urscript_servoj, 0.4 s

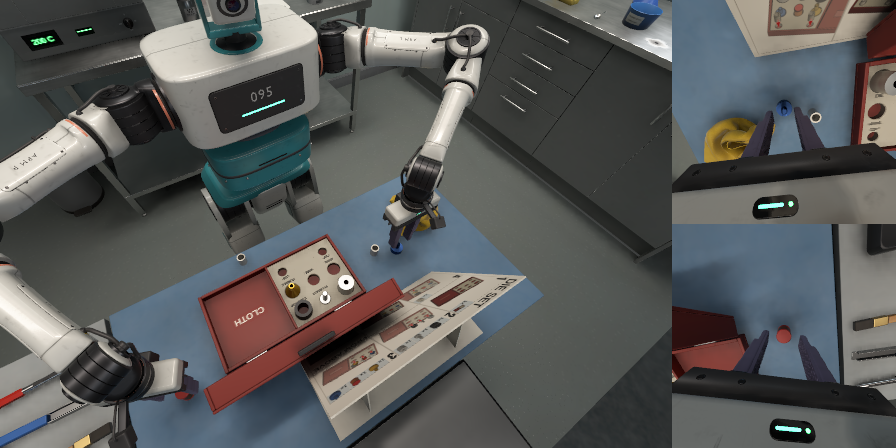R joints 99 65 -115 89 -86 74 -134, 469 -422 62, 0 0 -100, -40 -92 0, 56. L joints 102 41 -119 104 -86 68 -123, 448 201 60, 0 0 -100, -5 -100 0, 38. Torso joints 364. Base. Camera 697 -199 783, -45 32 -83, 56 83 2
servoj([1.7281, 1.1407, -1.9994, 1.5609, -1.4995, 1.2855, -2.3386]) # right
rq_move(144) # right
servoj([1.7846, 0.7175, -2.0750, 1.8202, -1.4976, 1.1817, -2.1477]) # left
rq_move(178) # left
set_torso([0.364])
set_base([0.000, 0.000, 0.0000])

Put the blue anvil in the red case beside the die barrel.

servoj([1.7279, 1.1397, -1.9995, 1.5617, -1.5007, 1.2853, -2.3353]) # right
servoj([1.7541, 0.7052, -2.0828, 1.8027, -1.5191, 1.1584, -2.1446]) # left
set_base([0.000, 0.000, 0.0002])
